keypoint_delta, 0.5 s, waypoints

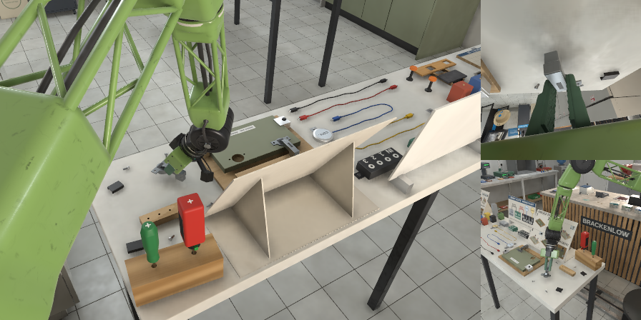R -162 736 795, -49 82 30, -52 0 -86, 17. Base. Camera 776, 2 66 75, 100 -3 0

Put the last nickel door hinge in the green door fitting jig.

R678459494547500530538500563 B500500500
